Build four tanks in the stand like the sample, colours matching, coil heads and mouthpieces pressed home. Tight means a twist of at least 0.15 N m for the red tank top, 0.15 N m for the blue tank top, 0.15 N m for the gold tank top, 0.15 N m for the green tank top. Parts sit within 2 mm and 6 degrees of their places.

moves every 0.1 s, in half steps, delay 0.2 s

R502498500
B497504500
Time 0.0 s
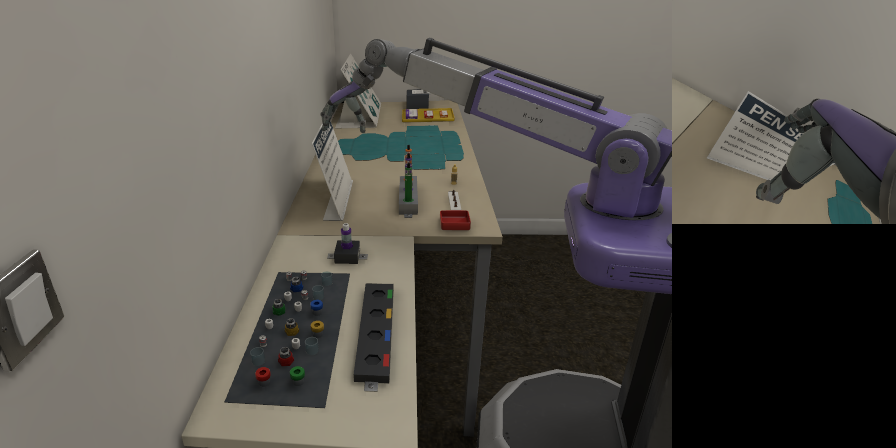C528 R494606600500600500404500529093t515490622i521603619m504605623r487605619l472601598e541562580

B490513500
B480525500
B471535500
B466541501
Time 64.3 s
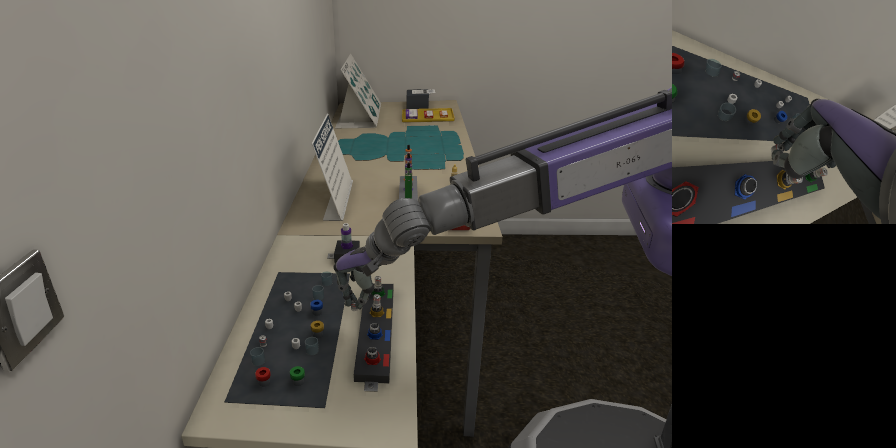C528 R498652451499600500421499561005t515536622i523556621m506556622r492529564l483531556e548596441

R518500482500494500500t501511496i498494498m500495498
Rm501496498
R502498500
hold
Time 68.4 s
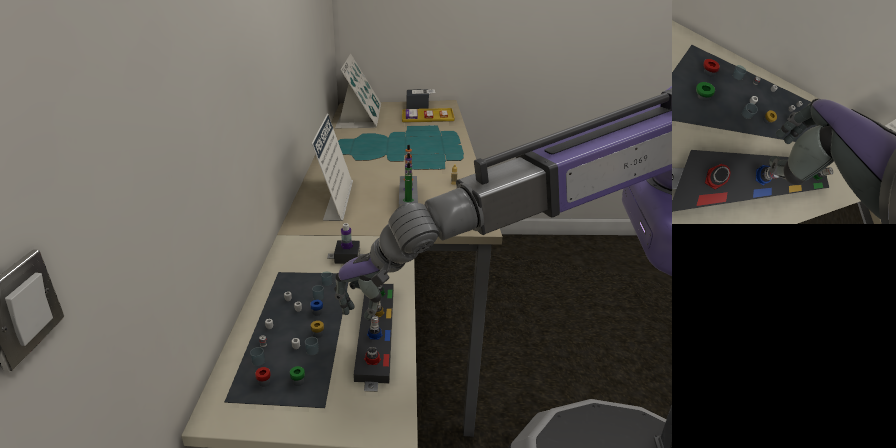C528 R494650444501600502418500557029t515526622i524569623m506569622r491531578l482532570e543595437

R383500501498498502500
R385500503498496502500
R393510502
R407526502500498502500
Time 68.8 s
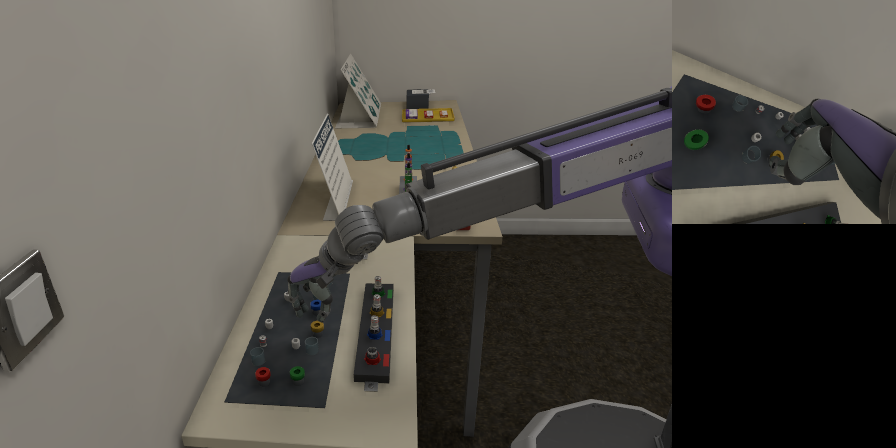C528 R471650445501600501417501555029t515526622i524569623m506569622r491531578l482532570e520596437

R431536502500498504500
R453534503
R476522501
hold
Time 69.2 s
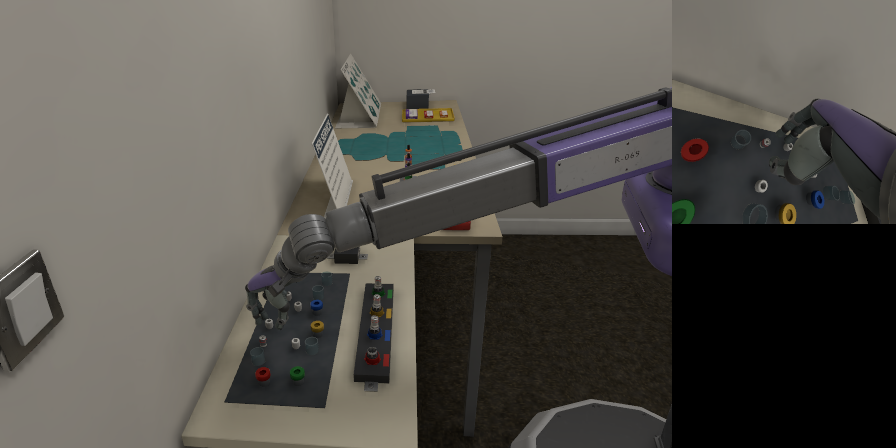C528 R452655445501600500416500554029t515526622i524569623m506569622r491532578l482532570e502600438

hold
R504498500
hold
hold
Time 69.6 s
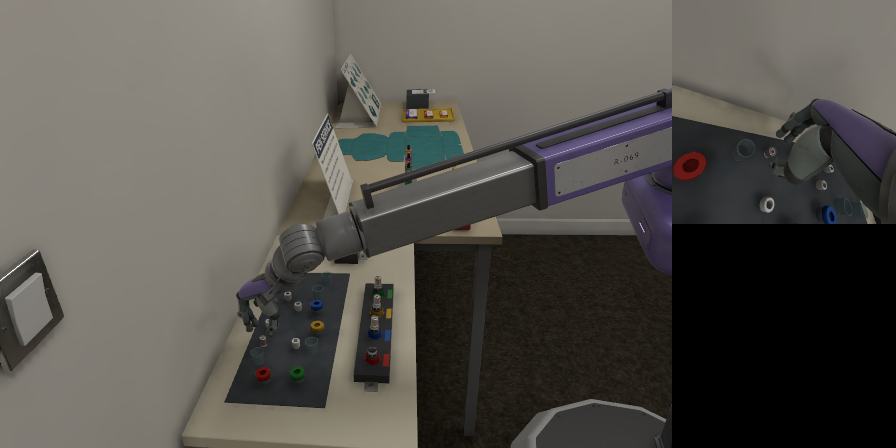C528 R448658445500600500415500553029t515526622i524569623m506569622r491532578l482532570e499603438

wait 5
R502506500t500503500i500499500m500498500
R502516500t500505500i500497500m500496500
R502522502
R502520502t500504500i500497500m500496500
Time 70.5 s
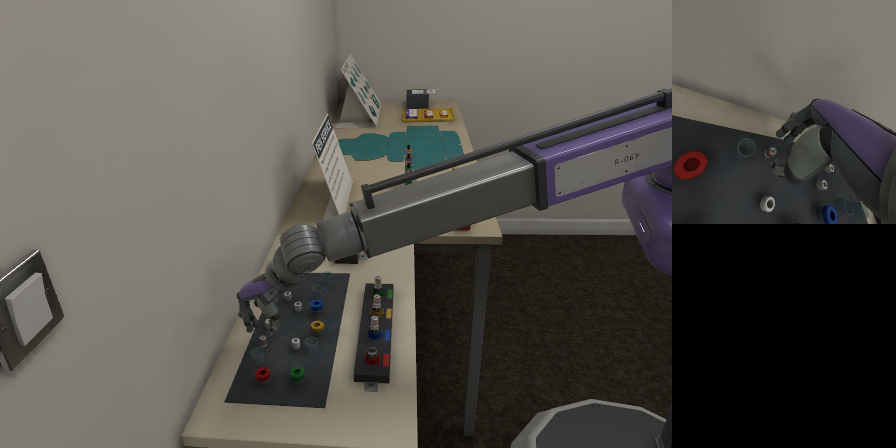C528 R449659445500600500415500553027t515527622i524569623m506568622r491532578l482532570e499605438

R502516502t500504500i500497500m500496500
R502510502i500497500
Rt500504500i500497500m500496500
Rt500504500i500497500m500496500
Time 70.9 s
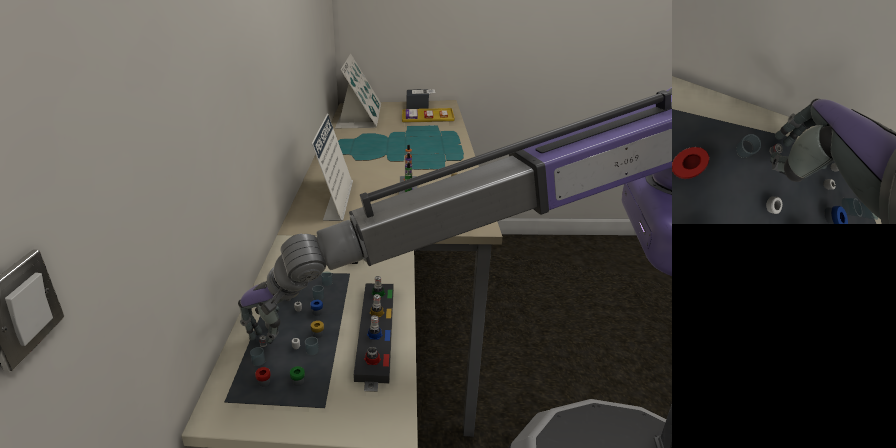C528 R449663445500600500415500553018t515532622i524566623m506564622r491532578l482532570e499607438

Ri500497500
R502498500t500503500i500497499m500496500
Rt500499500i500496499m500500501
Rm500501500
